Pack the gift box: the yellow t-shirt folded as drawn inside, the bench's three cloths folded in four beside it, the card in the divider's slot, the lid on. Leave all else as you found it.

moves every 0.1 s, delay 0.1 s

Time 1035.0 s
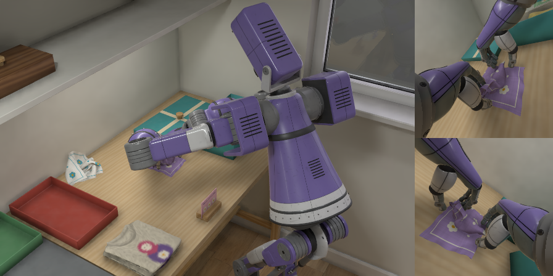C534 R467811690494600500415495553037t515521624i521572625m504573625r487573621e563753698 L451811673504600505519504402034t515478625i521429625m504428626r487429622e450733579

hold
R500494500 L500495500
R500488500 L500489500
R500482500 L500483499
R500480500 L500480499
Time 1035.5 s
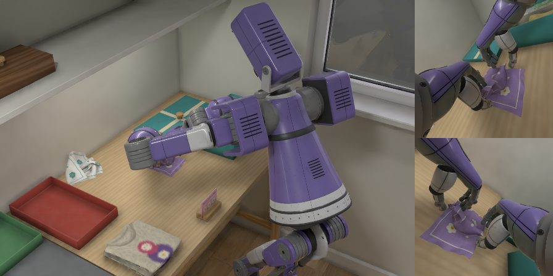C534 R467809690494600500415495553037t515521624i521572625m504573625r487573621e563752699 L451809673504600505519504402034t515478625i521429625m504428626r487429622e450732578

R498479501500498500500 L499479501501498499500
R495481501500496500500 L498481502500495499500
R491483504500495500500e494485502 L495483504500494499500
R486484505499494499500 L492484506500494499500
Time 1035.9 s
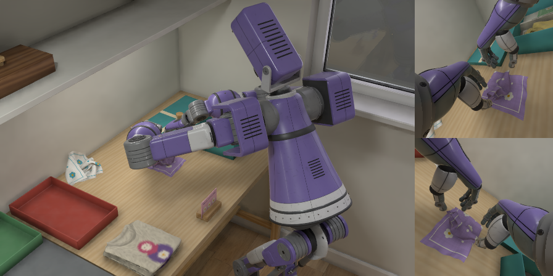C534 R466800691494600500414495550037t515521624i521572625m504573625r487573621e563748701 L450800674505600505523504403034t515478625i521429625m504428626r487429622e450730576

R481485508499494499500 L489485508500493499500
R478488509499494500500 L488487509500493499500
R481491508500495500500 L490490508500495500500
R487495505500497500500 L493495505500497500500
